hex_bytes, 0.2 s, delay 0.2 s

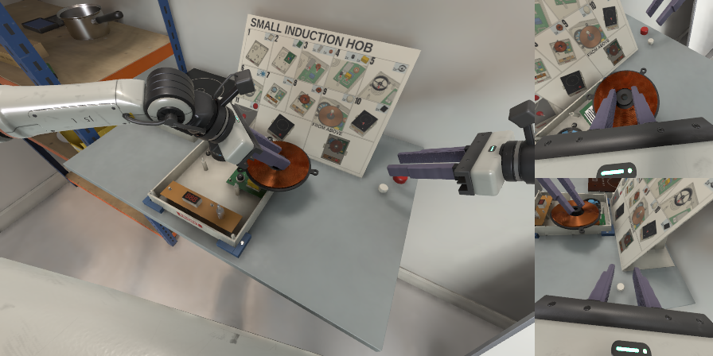R 286 388 339, -55 64 53, 69 1 72, 40. L 25 385 357, 61 74 27, 40 0 -92, 33. Base. Head 15 52. Camera 492, 0 79 61, 100 0 0

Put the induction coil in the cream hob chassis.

800800800800800800B0D7ED7767C093C813692D1F800800800800800
